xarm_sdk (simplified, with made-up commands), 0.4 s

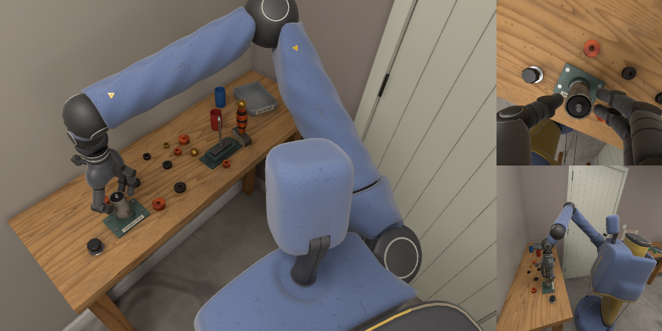R 534 289 100, 1 1 -100, 74 -68 0, 52, tips 0 -38 176, 15 37 177, -15 36 178. Base. Camera -118 190 881, 60 -28 -75, -41 -91 2
arm.set_servo_cartesian([534.0, 288.8, 99.7, 180.0, -0.5, 47.5])
arm.set_gripper_position(292)
arm.move_thumb(0.0, -38.2, 176.3)
arm.move_index(15.2, 36.8, 177.5)
arm.move_middle(-15.2, 36.4, 177.7)
base.move(0.0, 0.0, 0.0)

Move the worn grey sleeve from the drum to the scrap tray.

arm.set_servo_cartesian([533.0, 289.4, 99.3, 180.0, -0.6, 47.5])
arm.set_gripper_position(265)
arm.move_thumb(0.0, -34.2, 176.3)
arm.move_index(15.2, 32.8, 177.5)
arm.move_middle(-15.2, 32.4, 177.7)
base.move(0.2, 0.0, 0.0)
